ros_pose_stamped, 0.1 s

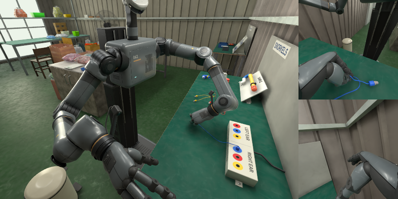R 557 -456 242, 69 50 -52, 70 -64 32, 96, tips 17 -13 122, 29 106 123, 6 107 125, -18 107 121. L 455 54 31, -37 37 -86, 51 85 15, 0, tips 12 -41 123, 23 -43 122, 6 -45 63, -14 -43 57. Base. Camera 651 -610 559, -53 67 -51, 79 62 0
right_pose: {position: {x: 0.5571, y: -0.4555, z: 0.2423}, orientation: {x: -0.763, y: -0.422, z: -0.485, w: 0.060}}
right_gripper: {position: 0.0960}
right_thumb: {thumb_x: 0.0168, thumb_y: -0.0127, thumb_z: 0.1219}
right_index: {index_x: 0.0291, index_y: 0.1060, index_z: 0.1235}
right_middle: {middle_x: 0.0056, middle_y: 0.1070, middle_z: 0.1246}
right_ring: {ring_x: -0.0180, ring_y: 0.1068, ring_z: 0.1211}
left_pose: {position: {x: 0.4552, y: 0.0542, z: 0.0305}, orientation: {x: -0.239, y: -0.933, z: -0.138, w: 0.231}}
left_gripper: {position: 0.0000}
left_thumb: {thumb_x: 0.0124, thumb_y: -0.0407, thumb_z: 0.1227}
left_index: {index_x: 0.0231, index_y: -0.0432, index_z: 0.1222}
left_middle: {middle_x: 0.0056, middle_y: -0.0447, middle_z: 0.0634}
left_ring: {ring_x: -0.0135, ring_y: -0.0427, ring_z: 0.0566}
base: {forward: 0.0000, left: 0.0000, turn_left: 0.000}

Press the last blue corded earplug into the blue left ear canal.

right_pose: {position: {x: 0.5568, y: -0.4553, z: 0.2426}, orientation: {x: -0.763, y: -0.423, z: -0.486, w: 0.060}}
left_pose: {position: {x: 0.4602, y: 0.0488, z: 0.0254}, orientation: {x: -0.246, y: -0.931, z: -0.141, w: 0.231}}
left_thumb: {thumb_x: 0.0174, thumb_y: -0.0447, thumb_z: 0.1217}
left_index: {index_x: 0.0232, index_y: -0.0442, index_z: 0.1222}
left_middle: {middle_x: 0.0056, middle_y: -0.0447, middle_z: 0.0654}
left_ring: {ring_x: -0.0135, ring_y: -0.0417, ring_z: 0.0586}
base: {forward: 0.0001, left: 0.0000, turn_left: 0.000}
